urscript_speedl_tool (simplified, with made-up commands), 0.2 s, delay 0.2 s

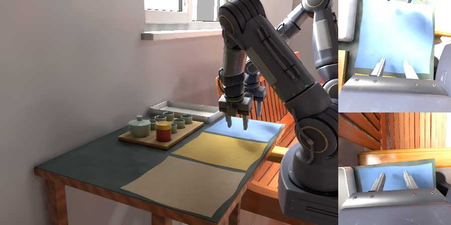R 355 368 1347, 15 95 27, 87 0 -50, 52. L 260 371 1177, 21 91 37, 87 0 -50, 51. Base. Camera 411, 0 27 96, 100 0 0

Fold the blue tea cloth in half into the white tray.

right: speedl(in_tool([-0.012, -0.001, 0.035, -0.03, -0.01, 0.05]), a=5)
right: rq_move(135)
left: speedl(in_tool([-0.015, -0.003, 0.030, 0.00, 0.00, 0.00]), a=5)
left: rq_move(136)
set_base([0.000, 0.000, 0.00])
